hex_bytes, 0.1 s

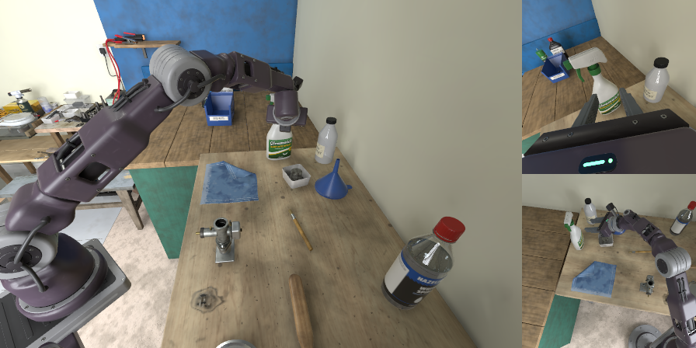R 87 329 712, 12 53 84, 99 2 -15, 47. Camera 539, 0 61 79, 100 0 0

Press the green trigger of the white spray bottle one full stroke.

8B27BF7EF85986F7C192F
